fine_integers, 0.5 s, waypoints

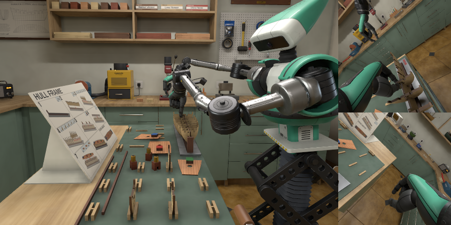R 547 -438 173, 0 0 -100, 96 28 0, 5, tips 15 33 124, 16 61 125, 6 43 74, -10 40 66, -22 39 60. L 472 -139 109, 0 -5 -100, -18 98 -5, 0, tips 15 -40 124, 16 -54 125, 6 -45 63, -10 -43 56, -22 -42 51. Base. Camera 442 970 335, 8 -98 -19, -100 -8 1
54680,-43842,17265,18791,25152,-25,466,1481,3276,12409,1589,6135,12521,647,4348,7385,-995,4014,6619,-2155,3905,5970,47172,-13926,10866,2900,-31242,829,0,1541,-3954,12416,1628,-5422,12528,637,-4456,6330,-972,-4250,5604,-2194,-4162,5083,0,0,0

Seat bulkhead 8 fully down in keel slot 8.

54610,-43805,17255,18791,25152,-26,567,1516,3209,12412,1540,6099,12459,644,4352,7399,-997,4021,6565,-2135,3906,5973,47151,-13901,9588,2904,-31169,1001,0,1791,-5227,11988,1812,-4264,12100,634,-4457,6319,-986,-4182,5624,-2131,-4082,5164,7,16,2
